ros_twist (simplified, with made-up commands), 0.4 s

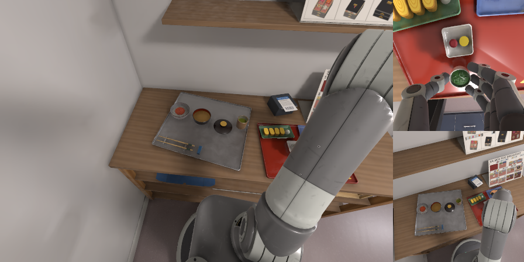R 447 -263 69, 0 1 -100, -5 -100 -1, 45, tips 0 -32 175, 30 28 177, 0 37 179, -30 28 177. Base. Camera 11 170 767, 56 11 -82, 19 -98 0

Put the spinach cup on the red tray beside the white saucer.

twist: {linear: {x: 0.000, y: 0.000, z: -0.004}, angular: {x: 0.00, y: 0.00, z: 0.00}}
gripper: {position: 0.030}
thumb: {thumb_x: 0.000, thumb_y: -0.004, thumb_z: -0.001}
index: {index_x: 0.000, index_y: 0.000, index_z: 0.000}
middle: {middle_x: 0.000, middle_y: 0.000, middle_z: 0.000}
ring: {ring_x: 0.000, ring_y: 0.003, ring_z: 0.000}
cmd_vel: {linear: {x: 0.000, y: 0.000}, angular: {z: 0.000}}
